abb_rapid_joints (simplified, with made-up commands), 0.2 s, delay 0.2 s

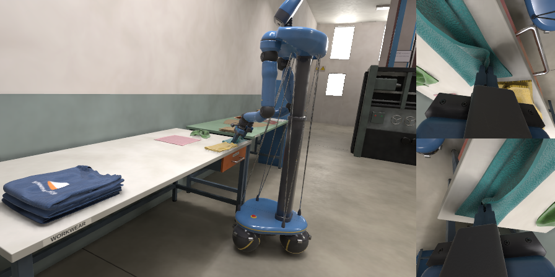R joints -18 -24 103 -8 -58 -113, 348 -155 828, 38 0 -92, 66 70 27, 3. L joints -44 -14 96 -16 -66 -87, 347 39 827, 37 0 -93, -65 71 -26, 5. Torso joints 815. Base. Camera -421 1990 1266, 45 -87 -20, -88 -47 7
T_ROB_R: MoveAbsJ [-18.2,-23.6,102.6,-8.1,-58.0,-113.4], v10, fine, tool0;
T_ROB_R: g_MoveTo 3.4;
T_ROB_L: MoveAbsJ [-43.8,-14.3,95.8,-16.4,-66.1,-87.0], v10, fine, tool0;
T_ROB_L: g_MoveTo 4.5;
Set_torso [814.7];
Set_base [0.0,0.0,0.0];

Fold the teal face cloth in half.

T_ROB_R: MoveAbsJ [-18.1,-23.5,102.3,-8.4,-57.9,-113.4], v10, fine, tool0;
T_ROB_R: g_MoveTo 17.4;
T_ROB_L: MoveAbsJ [-43.7,-14.2,95.6,-16.5,-66.3,-87.1], v10, fine, tool0;
T_ROB_L: g_MoveTo 17.5;
Set_base [0.0,-0.2,0.0];
